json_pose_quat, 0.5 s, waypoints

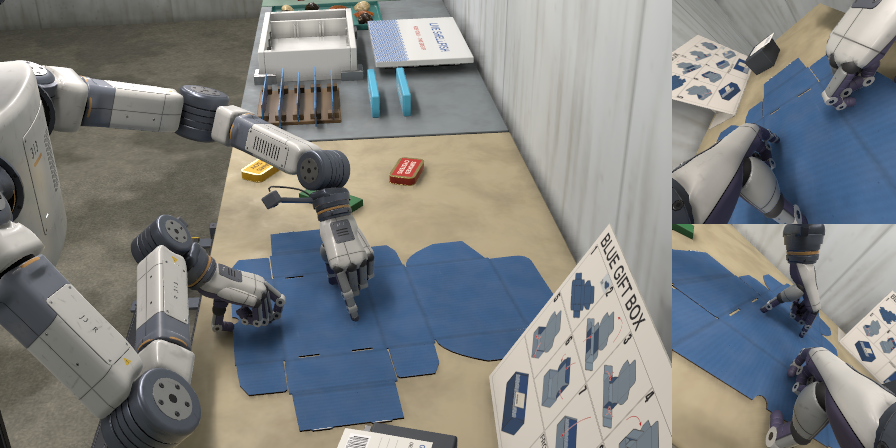R 406 -25 4, 10 0 -100, 100 1 10, 33, tips 17 12 109, 16 78 108, 6 44 74, -10 40 66, -21 39 59. L 565 25 11, 2 0 -100, -19 98 0, 75, tips 11 14 122, 13 -107 123, 6 -44 74, -10 -40 66, -21 -39 60. Base. Camera 419 -1236 843, 10 87 -48, 99 -13 -4
{"right": {"position": [0.406, -0.025, 0.004], "rotation": [0.034, 0.704, 0.709, 0.034], "gripper": 0.033, "thumb": [0.017, 0.012, 0.109], "index": [0.016, 0.078, 0.108], "middle": [0.006, 0.044, 0.074], "ring": [-0.010, 0.040, 0.066], "little": [-0.021, 0.039, 0.059]}, "left": {"position": [0.565, 0.025, 0.011], "rotation": [0.011, -0.095, 0.995, 0.000], "gripper": 0.075, "thumb": [0.011, 0.014, 0.122], "index": [0.013, -0.107, 0.123], "middle": [0.006, -0.044, 0.074], "ring": [-0.010, -0.040, 0.066], "little": [-0.021, -0.039, 0.060]}, "base": [0.000, 0.000, 0.000]}

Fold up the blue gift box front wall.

{"right": {"position": [0.436, -0.025, 0.043], "rotation": [0.036, 0.705, 0.707, 0.037], "gripper": 0.019, "thumb": [0.015, 0.020, 0.105], "index": [0.016, 0.078, 0.107], "middle": [0.007, 0.043, 0.074], "ring": [-0.010, 0.040, 0.067]}, "left": {"position": [0.561, 0.027, -0.011], "rotation": [-0.002, -0.090, 0.996, 0.000], "gripper": 0.059, "thumb": [0.023, 0.006, 0.125], "index": [0.020, -0.105, 0.124], "middle": [0.006, -0.043, 0.075], "little": [-0.021, -0.039, 0.059]}}
